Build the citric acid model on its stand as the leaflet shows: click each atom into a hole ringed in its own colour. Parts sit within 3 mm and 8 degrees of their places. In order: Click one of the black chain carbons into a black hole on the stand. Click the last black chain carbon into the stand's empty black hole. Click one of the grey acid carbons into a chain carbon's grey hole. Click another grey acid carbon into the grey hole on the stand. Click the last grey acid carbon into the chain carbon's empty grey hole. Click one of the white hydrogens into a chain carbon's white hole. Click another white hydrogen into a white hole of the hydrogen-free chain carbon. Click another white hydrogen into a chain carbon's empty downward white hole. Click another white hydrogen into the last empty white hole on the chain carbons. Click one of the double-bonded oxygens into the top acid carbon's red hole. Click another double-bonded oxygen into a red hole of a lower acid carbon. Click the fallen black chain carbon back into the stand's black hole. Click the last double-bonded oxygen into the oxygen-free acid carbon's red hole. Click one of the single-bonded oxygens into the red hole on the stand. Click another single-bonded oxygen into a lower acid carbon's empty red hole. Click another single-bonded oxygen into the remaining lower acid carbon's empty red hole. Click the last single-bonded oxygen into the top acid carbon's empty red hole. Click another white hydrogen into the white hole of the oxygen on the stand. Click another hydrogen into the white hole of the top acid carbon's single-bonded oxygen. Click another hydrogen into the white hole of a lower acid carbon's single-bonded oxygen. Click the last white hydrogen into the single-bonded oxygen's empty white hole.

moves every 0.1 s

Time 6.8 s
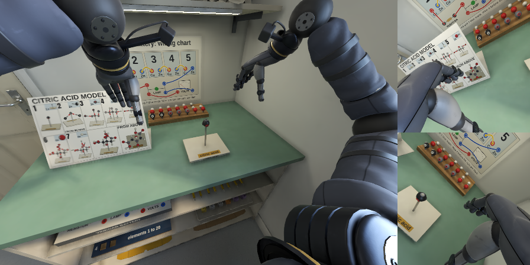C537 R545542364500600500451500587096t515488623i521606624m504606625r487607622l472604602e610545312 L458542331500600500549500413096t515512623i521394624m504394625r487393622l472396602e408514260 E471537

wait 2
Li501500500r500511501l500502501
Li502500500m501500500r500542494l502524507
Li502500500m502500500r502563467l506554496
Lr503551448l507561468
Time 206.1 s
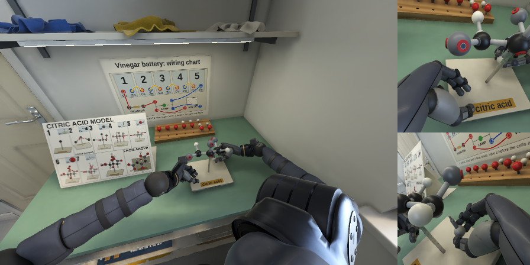C538 R523631361421541454445486582014t515530624i524560625m506558626r490543556l478541551e603604291 L499631333570571508530481406021t515471624i524435625m506435625r490460566l479461560e412590253 E458538

R505491492 L518510504502501496500e517521499
R500492498499500501500t500507498i500496499m500498499r500500501l500500501 L509511502e510512499
R499497499 L503512500
Rr500500502l501500502 L499513499
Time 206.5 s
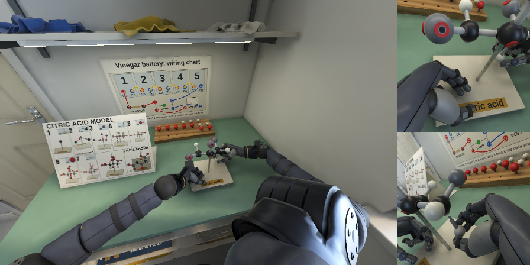C538 R525628359419539455447486584015t515530624i524561625m506558626r490543557l478541551e605603288 L505636334573568509528482406021t515471624i524435625m506435625r490460566l479461560e417597252 E458538

L498512498
L498514497
L497518497
L497518497m499498502
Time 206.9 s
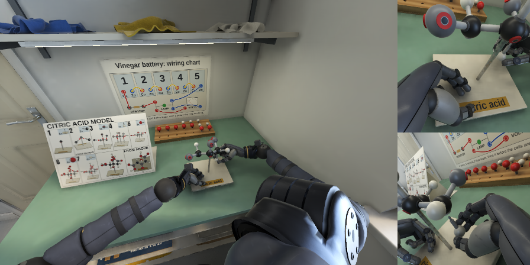C538 R525628359420539455447486583015t514530624i525560626m506558626r490543558l479541553e604603288 L505637335573567510528484405021t515471624i524435625m508436623r490460566l479461560e417599252 E458538

Lm498498502
Lm497498503
hold
R499500502
Lm496498504
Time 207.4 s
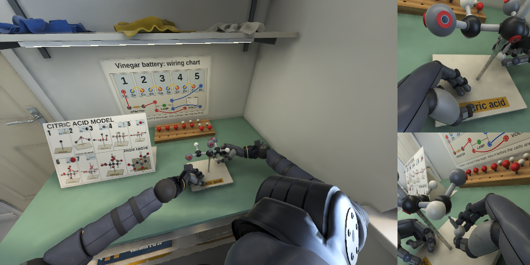C538 R524628359420539455447486583015t514530624i525560625m506558626r490543558l479541553e604603288 L505637335574567511527485405020t515471624i524435625m508436622r490460566l479461560e417599252 E458538

R499499502
R500498502499500500500 Lm497497505
R500497502498500500500 Lm496496505
R500496502 Lm496495505
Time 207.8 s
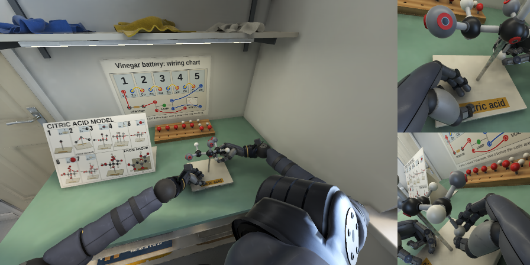C538 R524627359420538454447487584015t514530624i525560625m506558626r490543558l479541553e605603289 L505637335574567511527485405020t515471624i524435625m507437624r490460566l479461560e417599252 E458538

R500496501 Lm496494505
R500496501t502507498r500499500 Lm496493505
R500496501
R500496502 Lm496492505
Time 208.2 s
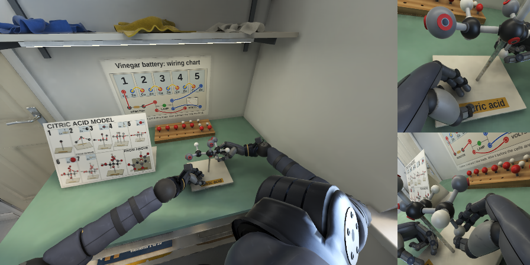C538 R525625359420538454447487584015t515530624i525560626m506558626r490542558l479541553e605602289 L505637335574567511527485405020t515471624i524435625m506437624r490460566l479461560e417599252 E458538

R500498502 Lm496492505
Lm497491506
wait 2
Lm497490505
Lm497489505
hold
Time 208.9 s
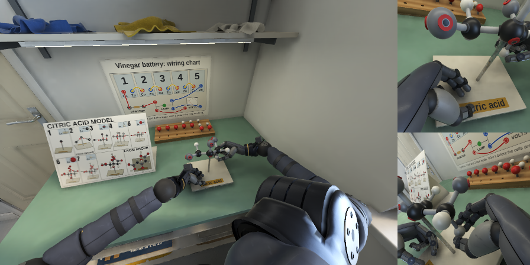C538 R525625359420538454447487584015t515530624i525560626m506558626r490542558l479541553e605602289 L505636335574567511527485405020t515471624i524435625m506437625r490460566l479461560e417599252 E458538

R499501503 Lm497488505
hold
Lm497488505
Lm496487505
hold
Rt502509498i498495499m500496498
